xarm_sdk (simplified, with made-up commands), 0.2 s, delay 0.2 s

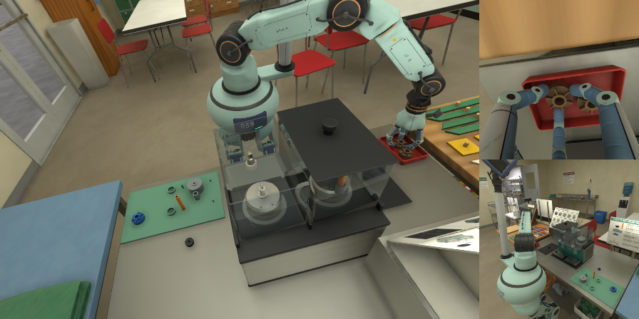R 313 525 740, 0 1 -100, 79 -62 0, 39, tips 0 -27 147, 24 14 147, -25 14 146. Base. Camera 868 -132 1418, -71 5 -70, 21 97 -15
arm.set_servo_cartesian([312.8, 525.2, 739.8, -179.8, -0.3, 51.9])
arm.set_gripper_position(234)
arm.move_thumb(0.0, -27.0, 147.0)
arm.move_index(23.7, 13.9, 146.6)
arm.move_middle(-24.5, 13.8, 146.3)
base.move(0.0, 0.0, 0.0)

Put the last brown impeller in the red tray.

arm.set_servo_cartesian([312.0, 518.4, 768.0, -179.8, -0.2, 52.4])
arm.set_gripper_position(280)
arm.move_thumb(0.0, -31.5, 146.7)
arm.move_index(26.6, 15.6, 146.5)
arm.move_middle(-28.2, 15.6, 146.2)
base.move(-0.2, 0.0, 0.0)
